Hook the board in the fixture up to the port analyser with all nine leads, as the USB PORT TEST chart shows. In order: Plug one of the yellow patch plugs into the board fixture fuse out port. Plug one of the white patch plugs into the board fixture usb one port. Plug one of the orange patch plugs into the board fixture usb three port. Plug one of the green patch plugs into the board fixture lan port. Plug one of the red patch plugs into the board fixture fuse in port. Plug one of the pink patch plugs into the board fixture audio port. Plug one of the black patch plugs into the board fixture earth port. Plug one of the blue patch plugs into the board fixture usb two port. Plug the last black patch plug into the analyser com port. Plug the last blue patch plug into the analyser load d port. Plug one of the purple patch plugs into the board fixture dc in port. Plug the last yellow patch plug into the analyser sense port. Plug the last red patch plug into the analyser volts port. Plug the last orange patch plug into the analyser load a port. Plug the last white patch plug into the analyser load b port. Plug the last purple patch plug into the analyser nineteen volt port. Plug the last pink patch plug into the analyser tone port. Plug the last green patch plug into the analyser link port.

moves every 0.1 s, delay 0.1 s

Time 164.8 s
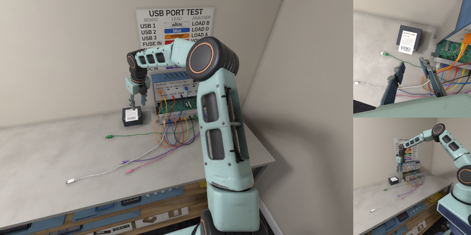C542 R450621414479595523572499569049e522532335

R458521454499479500500
R458521453499478501500
R458519453499478501500
R458520452499478500500
R458521453500478500500
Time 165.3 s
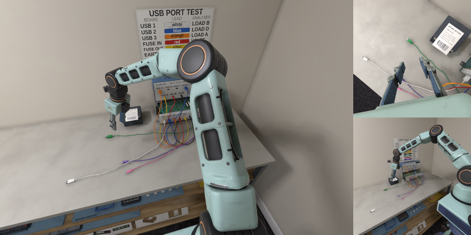C542 R427632389471595512539500592049e516535337

R459520453500479501500
R459520453500479501500e477519507
R459520454500479500500
R458520454499478500500
R459521454499479501500
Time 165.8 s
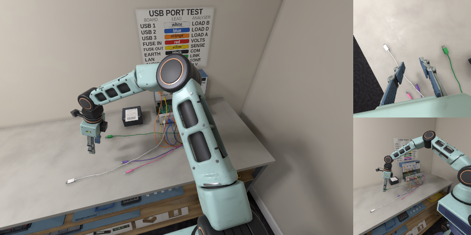C542 R403643364469595500498500600049e502544340

R460524454500480501500
R465526458500483501500
R473527468500489500500
R481525479500494501500
R489518488
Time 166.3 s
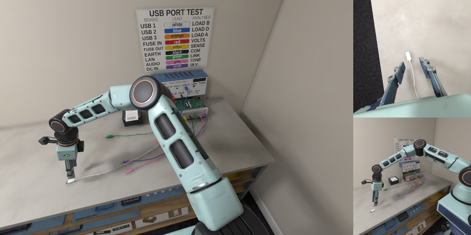C542 R384657341471595489466501594049e484557338

R495512494
R498506497
hold
hold
R500500500
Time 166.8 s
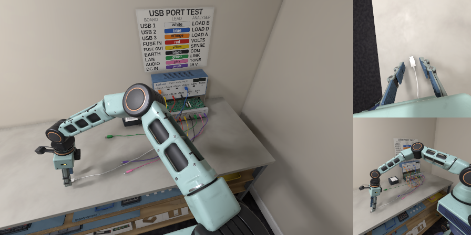C542 R380663337471595488464501593049e480561338

hold
hold
R499503500501501500475
R499507501501502500500
R500510500e498505501
R501512500500501500500e499508503
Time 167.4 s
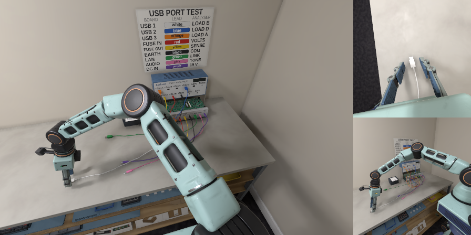C542 R380665338470595490466500594049e480561337

R500510500
R500507501500500500460
R500503500500500500466
hold
hold
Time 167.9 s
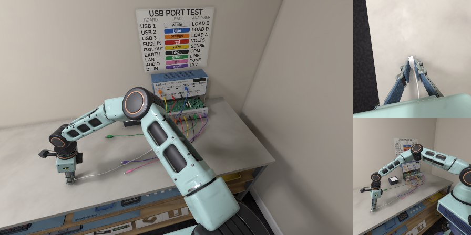C542 R380668338470595490466500594015e479564338

hold
hold
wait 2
R501486501
R504469504500502499500
R514458514500506500500
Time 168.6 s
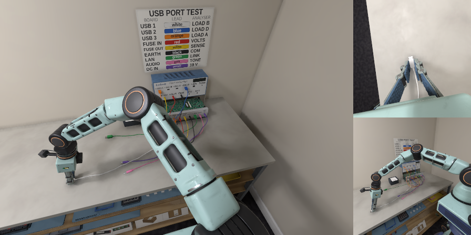C542 R380666338470595490466500594014e480562338

R525459523500511500500
R535467534499515500500
R541477538499517499500e537475504
R543483540499518499500
R544483541500519499500
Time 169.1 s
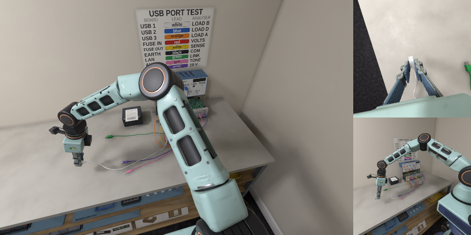C542 R397647353468595498491500600014e499543338

R543483541500519499500
R543483540500518499500
R543484540500518500500
R543484540500518500500e528487496
R543484540500518499500
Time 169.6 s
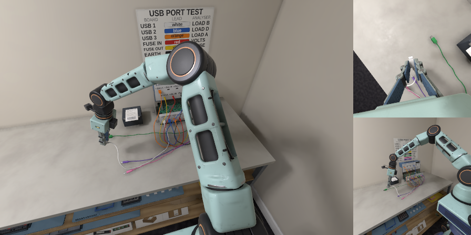C542 R419638373469595508523500597014e513534336

R544483541500519499500
R544483541500519500500
R543484540500518500500
R543484540500518499500
R543483540500518499500
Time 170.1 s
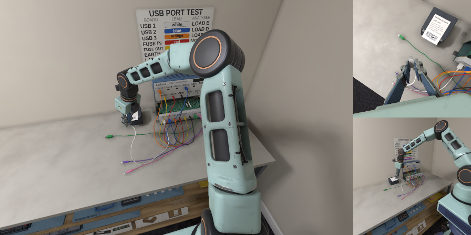C542 R443629395473595517555500584014e524528332

R543484539500518500500
R544484541500519500500e512501501
R544483540500519500500e510503503
R544484540500518499500e507505504
R545484540501518499500
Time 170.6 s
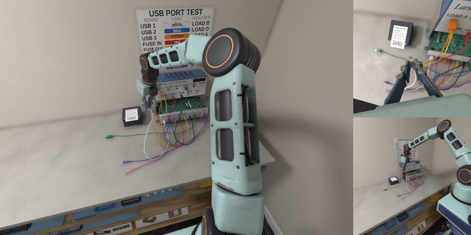C542 R467620416481595524581501559014e531528332

R544484541501519500500
R541488542501518500500
R538493543500517499500
R526504537500512499500
R512513528501507499500
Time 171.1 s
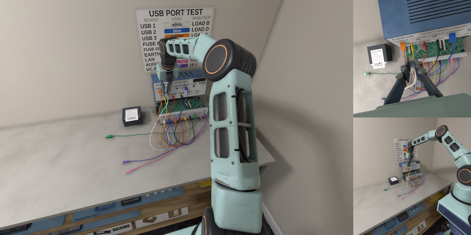C542 R491613439490595529596501529014e531535338

R503514519
R499511511
R498506507
R498502506
R498500504
